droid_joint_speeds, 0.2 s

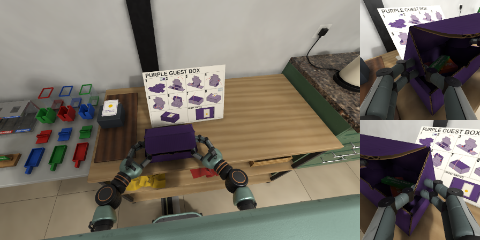R joints -28 -1 107 92 -31 -20, 445 -115 905, 85 50 -15, 53 -83 19, 4, tips 0 -10 145, 12 15 148, -12 7 147. L joints -29 -3 107 89 -32 -20, 443 103 905, 84 -52 -16, -54 -82 -21, 5, tips 0 8 145, 12 -17 149, -12 -10 147. Torso joints 780. Base. Head -7 54. Camera 122 -9 1532, 58 -7 -81, -12 -99 0

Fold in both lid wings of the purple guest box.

[0.00, 0.04, -0.04, 0.11, 0.02, -0.09, 1.00, 0.000, 0.000, 0.000, 0.000, 0.000, 0.000, 0.000, 0.000, 0.000, 0.01, 0.04, -0.06, 0.18, 0.03, -0.17, 1.00, 0.000, 0.000, 0.000, 0.000, 0.000, 0.000, 0.000, 0.000, 0.000, 0.000, 0.000, 0.000, 0.00, 0.00, 0.00]
